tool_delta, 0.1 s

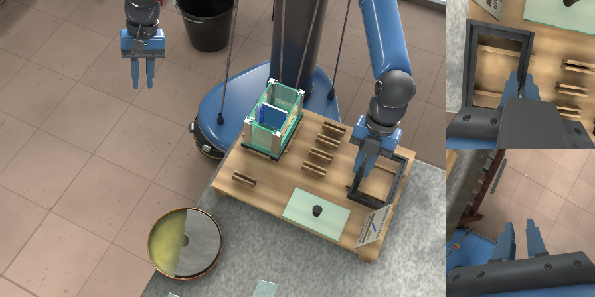R -215 911 741, -12 93 -35, -97 -19 -15, 22. L 291 1016 559, -14 95 -28, -89 1 45, 14. Base. Camera 1091, -3 85 52, 100 3 0

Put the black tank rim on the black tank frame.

R500500500 L509511472500500500486 B500500500
